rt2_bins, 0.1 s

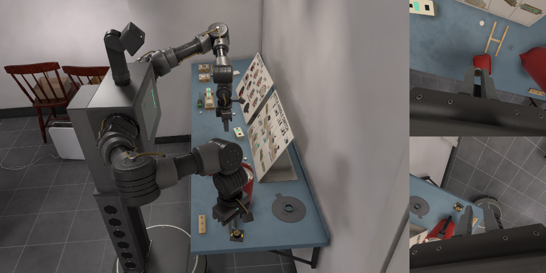R 454 -474 343, 0 1 -100, -70 -72 0, 20. L 428 206 226, 0 1 -100, 14 -99 -1, 14. Base. Camera 473 -1154 1219, -9 79 -61, 100 5 -7

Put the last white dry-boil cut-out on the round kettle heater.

0 128 128 128 128 128 128 208 130 109 128 129 129 127 236 128 128 128
